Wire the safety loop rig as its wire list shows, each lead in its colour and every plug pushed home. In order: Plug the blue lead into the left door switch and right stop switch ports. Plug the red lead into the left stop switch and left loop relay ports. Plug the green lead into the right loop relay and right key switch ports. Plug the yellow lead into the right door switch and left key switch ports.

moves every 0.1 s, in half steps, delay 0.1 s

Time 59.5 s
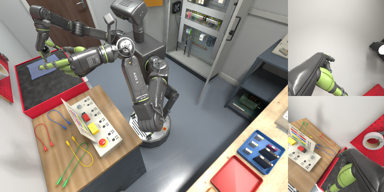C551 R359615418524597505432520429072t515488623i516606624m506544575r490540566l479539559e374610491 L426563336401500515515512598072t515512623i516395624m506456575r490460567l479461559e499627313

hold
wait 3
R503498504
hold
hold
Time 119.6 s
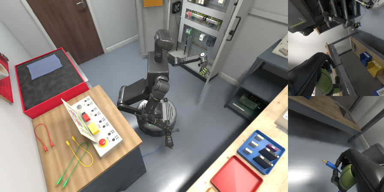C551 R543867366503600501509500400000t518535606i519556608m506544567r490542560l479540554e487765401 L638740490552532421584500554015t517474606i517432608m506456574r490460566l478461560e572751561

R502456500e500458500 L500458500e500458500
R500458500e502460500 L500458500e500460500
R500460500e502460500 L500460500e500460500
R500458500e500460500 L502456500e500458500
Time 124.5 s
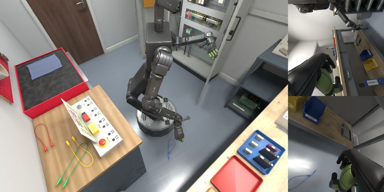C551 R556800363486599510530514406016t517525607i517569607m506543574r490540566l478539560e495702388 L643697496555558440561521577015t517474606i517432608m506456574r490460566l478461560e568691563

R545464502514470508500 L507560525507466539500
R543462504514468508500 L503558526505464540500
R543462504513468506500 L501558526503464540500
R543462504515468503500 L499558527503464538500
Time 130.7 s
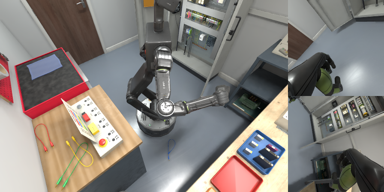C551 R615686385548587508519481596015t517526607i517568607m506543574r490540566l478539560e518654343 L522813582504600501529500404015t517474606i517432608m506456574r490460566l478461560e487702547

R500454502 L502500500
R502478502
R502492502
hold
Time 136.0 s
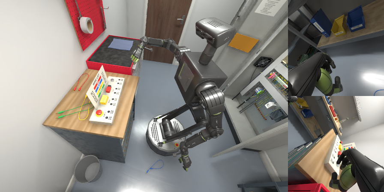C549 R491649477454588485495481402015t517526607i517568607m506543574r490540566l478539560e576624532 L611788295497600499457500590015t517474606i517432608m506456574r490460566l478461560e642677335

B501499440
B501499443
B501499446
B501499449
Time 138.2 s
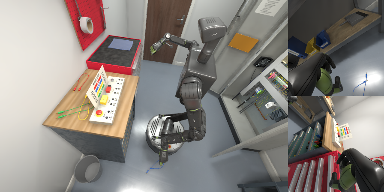C549 R533649521453588507452481414015t517526607i517568607m506543574r490540566l478539560e637624532 L562788305496600500501500600015t517474606i517432608m506456574r490460566l478461560e606677327

R497514498e500516500 L498514499e501516498
R497520498e500522500 L500520500e503522500
R498524499e500526500 L500526500e500528500
R498532499e500534500 L500534500e500534500
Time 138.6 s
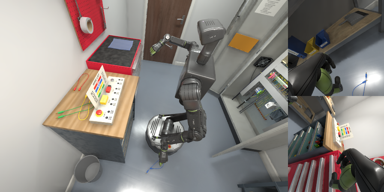C549 R533652521453588507452481414015t517526607i517568607m506543574r490540566l478539560e637627532 L562791305496600500501500600015t517474606i517432608m506456574r490460566l478461560e606680327

R498538499e500540500 L498540499e500540500
R498544499e500544500 L498544499e499544502
R498548499e501546498 L498550499e495546504
R497550498e500546500 L500550500e493546503
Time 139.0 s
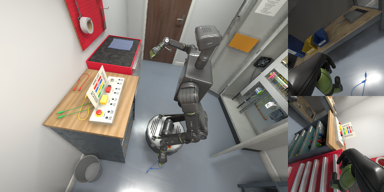C549 R533660521453588507452481414015t517526607i517568607m506543574r490540566l478539560e637635532 L562799305496600500501500600015t517474606i517432608m506456574r490460566l478461560e605688327

R497546498e500544500 L499546502e496544502
R498540499e500542500 L497540500e500542500
R498538499e500542500 L498538499e503540500
R496538499e500540500 L498540499e501540498
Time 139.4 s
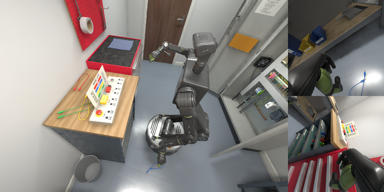C549 R533671521453588507452481414015t517526607i517568607m506543574r490540566l478539560e637645532 L562810305496600500501500600015t517474606i517432608m506456574r490460566l478461560e604698328

R496540499e500540500 L497542500e500542500
R497542500e500542500 L498542499e500542500
R498542499e501544498 L500542500e500542500
R498540499e500542500 L500540500e500540500
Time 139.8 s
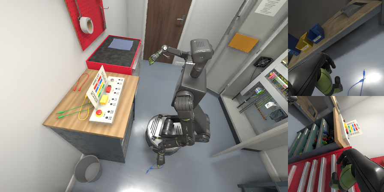C549 R533680521453588507452481414015t517526607i517568607m506543574r490540566l478539560e637654532 L562819305496600500501500600015t517474606i517432608m506456574r490460566l478461560e604707328

R497538498e500540500 L498538499e500540500
R497536498e500538500 L498538499e503538500
R498540499e500542500 L500542500e500542500
R498542499e500544500 L500542500e500542500
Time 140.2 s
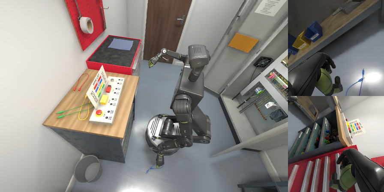C549 R533689521453588507452481414015t517526607i517568607m506543574r490540566l478539560e637662532 L562828305496600500501500600015t517474606i517432608m506456574r490460566l478461560e604716328

R497540500e500542500 L497538500e501540498
R497540500e500542500 L498540499e500542500
R498540499e500542500 L500542500e500542500
R497540498e500542500 L500542500e500542500
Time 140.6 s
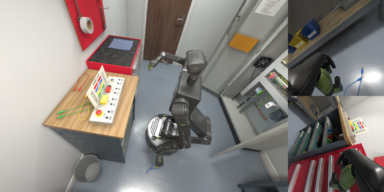C549 R533698521453588507452481414015t517526607i517568607m506543574r490540566l478539560e637672532 L562837305496600500501500600015t517474606i517432608m506456574r490460566l478461560e604725328

R497538498e500540500 L500538500e501540498
R497542500e500542500 L498542499e499540502
R497542500e500542500 L498542499e499542502
R498540499e500542500 L500540500e503540500
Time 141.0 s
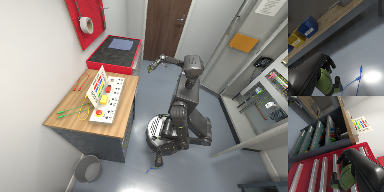C549 R533707521453588507452481414015t517526607i517568607m506543574r490540566l478539560e637680532 L562846305496600500501500600015t517474606i517432608m506456574r490460566l478461560e604734328

R498540499e500544500 L500540500e501540498
R498540499e500542500 L500540500e500540500
R496536499e500540500 L498538499e501540498
R496538499e500542500 L500540500e503540500
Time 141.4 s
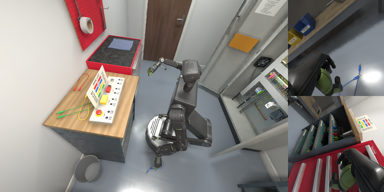C549 R533716521453588507452481414015t517526607i517568607m506543574r490540566l478539560e637690532 L562855305496600500501500600015t517474606i517432608m506456574r490460566l478461560e604743328

R498540499e500544500 L500542500e500542500
R498542499e501544498 L500542500e500542500
R498542499e501544498 L497542500e499542502
R498542499e500542500 L497540500e500542500
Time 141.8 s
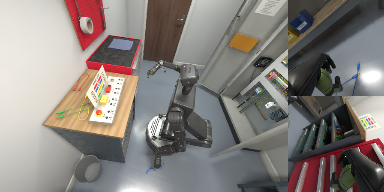C549 R533725521453588507452481414015t517526607i517568607m506543574r490540566l478539560e637699532 L562864305496600500501500600015t517474606i517432608m506456574r490460566l478461560e605752328

R497540500e500542500 L500542500e500542500
R497540500e500542500 L501542498e501542498
R498540499e500544500 L500542500e501542498
R498542499e500544500 L500542500e500542500
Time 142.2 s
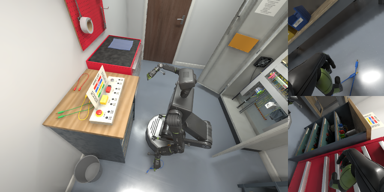C549 R533734521453588507452481414015t517526607i517568607m506543574r490540566l478539560e637708532 L562873305496600500501500600015t517474606i517432608m506456574r490460566l478461560e604761328

R497542498e500544500 L500540500e500542500
R496540499e500542500 L500540500e502540501
R498534499e500540500 L500536500e504538498
R498528499e500536500 L500530500e508536496
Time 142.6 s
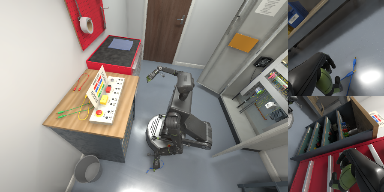C549 R533743521453588507452481414015t517526607i517568607m506543574r490540566l478539560e637717532 L562882305496600500501500600015t517474606i517432608m506456574r490460566l478461560e605770328

R498524499e500530500 L498524499e509528494
R497516500e500520500 L500516500e504520498
R497510500e500512500 L500510500e500510500
hold
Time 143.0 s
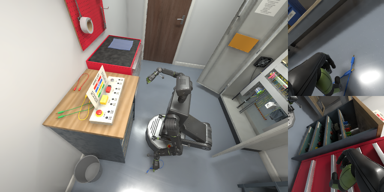C549 R533748520453588507452481414015t517526607i517568607m506543574r490540566l478539560e637723532 L562887305496600500501500600015t517474606i517432608m506456574r490460566l478461560e606776327

hold
hold
hold
R498504499 L500506500
R498514499e500518500 L500516500e500516500
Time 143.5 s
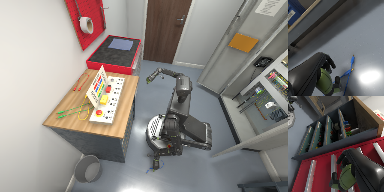C549 R533749521453588507452481414015t517526607i517568607m506543574r490540566l478539560e637723532 L562888305496600500501500600015t517474606i517432608m506456574r490460566l478461560e606777327

R498522499e500526500 L500522500e504524498
R498518499e500522500 L500518500e504520498
R497506500
hold
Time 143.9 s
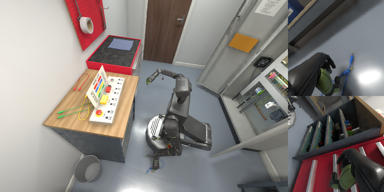C549 R533752520453588507452481414015t517526607i517568607m506543574r490540566l478539560e637727532 L562891305496600501501500600015t517474606i517432608m506456574r490460566l478461560e606781327

hold
hold
L504510498t500496500i500504500
L510522497t500495500i500505500
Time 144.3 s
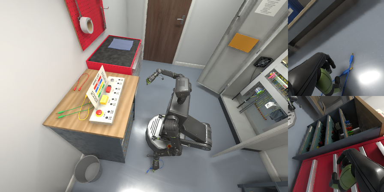C549 R533753521453588507452481414015t517526607i517568607m506543574r490540566l478539560e637727532 L562892305496600500501500600015t517474606i517432608m506456574r490460566l478461560e606781327

L514536495500498500500
L517542493
L518542496501498498500t500502499i500501499r500500499
L514538498t501499499i501504499m500500498r500500498l501500498
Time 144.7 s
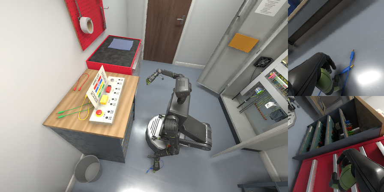C549 R533753521453588507452481414015t517526607i517568607m506543574r490540566l478539560e637727532 L565900303496600500500500600008t517469606i518437608m506456574r490460566l478461560e601784330

L506532499500498500500t500501500i500501500m500500501r500500499l501500500
L500526500t500498499i500503499m500500499r500500499l500500499
L499520502t500499501i500499501m500500501r500500501l500500501
L499514502
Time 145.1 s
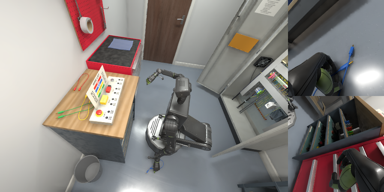C549 R533753521453588507452481414015t517526607i517568607m506543574r490540566l478539560e637727532 L566906303496600500499500600007t518469606i518439607m506457573r490460565l479461559e593787334

Lm500500501
hold
L501500498
hold
hold
